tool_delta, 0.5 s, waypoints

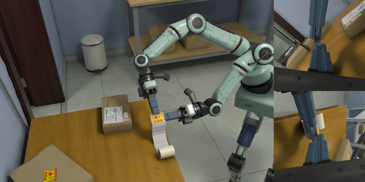R 35 749 859, 22 61 -76, 17 -80 -58, 0. L 68 777 852, -96 -2 -26, -16 82 54, 0. Camera 875, -3 60 80, 100 6 0

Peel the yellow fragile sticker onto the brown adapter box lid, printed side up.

R500498501501500500499 L500497500501501513499
